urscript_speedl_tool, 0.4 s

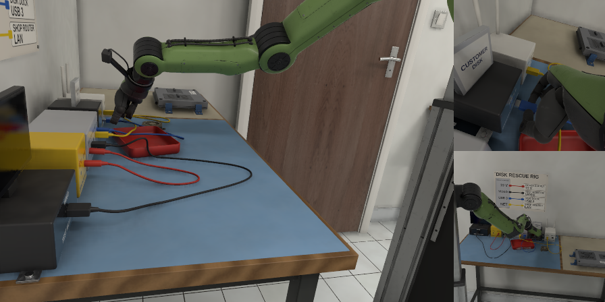R -271 242 831, -34 93 -14, -23 6 97, 4, tips 18 33 106, 19 59 108, 7 45 62, -10 43 56. Base. Camera 268, 3 33 95, 100 -10 0

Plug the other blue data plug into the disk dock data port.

speedl(in_tool([0.016, -0.001, 0.007, 0.02, 0.00, 0.01]), a=5)
rq_move(255)
set_thumb([0.000, 0.000, 0.000])
set_index([0.000, 0.000, 0.000])
set_middle([0.000, 0.000, 0.000])
set_ring([0.000, 0.000, 0.000])
set_base([0.000, 0.000, 0.000])
